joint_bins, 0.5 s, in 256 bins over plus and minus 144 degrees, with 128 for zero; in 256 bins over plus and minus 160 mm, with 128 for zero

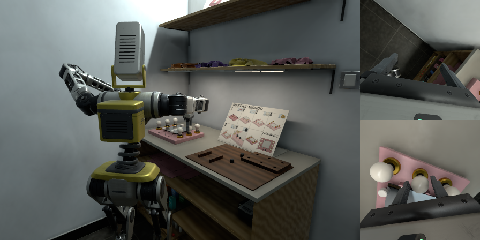R joints 82 23 -82 47 -99 88 123, 599 -219 81, 0 0 -100, -99 16 0, 54. L joints 138 44 -144 122 -85 74 -48, 392 286 169, 12 32 -94, 94 -34 0, 110. Torso joints 388. Base. Camera -902 -377 493, 96 14 -22, 15 -99 -1

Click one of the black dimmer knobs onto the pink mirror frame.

131 130 129 131 129 132 128 125 128 128 128 128 128 128 128 255 128 128 128 128
